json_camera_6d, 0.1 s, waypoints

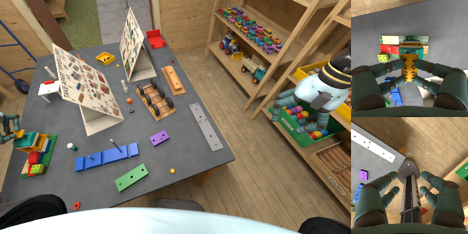R 312 6 400, -5 61 79, 80 50 -33, 46, tips 19 -31 131, 19 31 131, -19 31 131, -19 -31 131. L -634 72 574, 5 58 81, -17 -80 58, 14, tips 18 15 108, 19 -16 109, -19 -14 109, -19 14 109. Base. Head 4 56. Camera 1463, 0 -56 -83
{"right": {"position": [0.312, 0.006, 0.400], "rotation": [0.598, -0.618, 0.511, 0.800, 0.499, -0.333], "gripper": 0.046, "thumb": [0.019, -0.031, 0.131], "index": [0.019, 0.031, 0.131], "middle": [-0.019, 0.031, 0.131], "ring": [-0.019, -0.031, 0.131]}, "left": {"position": [-0.634, 0.072, 0.574], "rotation": [-0.984, 0.169, -0.062, -0.174, -0.796, 0.580], "gripper": 0.014, "thumb": [0.018, 0.015, 0.108], "index": [0.019, -0.016, 0.109], "middle": [-0.019, -0.014, 0.109], "ring": [-0.019, 0.014, 0.109]}, "base": [0.000, 0.000, 0.000], "head": [0.072, 0.978]}

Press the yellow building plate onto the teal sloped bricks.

{"right": {"position": [0.313, 0.006, 0.401], "rotation": [0.586, -0.625, 0.515, 0.809, 0.489, -0.327], "gripper": 0.046, "thumb": [0.019, -0.031, 0.131], "index": [0.019, 0.031, 0.131], "middle": [-0.019, 0.031, 0.131], "ring": [-0.019, -0.031, 0.130]}, "left": {"position": [-0.634, 0.075, 0.578], "rotation": [-0.982, 0.173, -0.074, -0.183, -0.796, 0.577], "gripper": 0.000, "thumb": [0.018, 0.012, 0.107], "index": [0.019, -0.008, 0.104], "middle": [-0.019, -0.008, 0.105], "ring": [-0.019, 0.007, 0.104]}, "base": [0.000, 0.000, 0.000], "head": [0.072, 0.978]}
